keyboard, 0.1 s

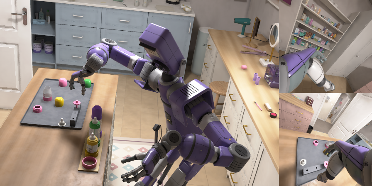R -241 935 1786, 0 100 0, -76 0 65, 69, tips 15 5 124, 24 89 125, 6 89 126, -10 40 66. L 35 899 1109, -90 42 -6, -7 0 100, 80, tips 15 1 124, 24 -94 126, 7 -95 125, -10 -41 66. Base. Camera 1155, 5 46 89, 99 -10 0

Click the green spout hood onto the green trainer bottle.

B -2 -11 0.0
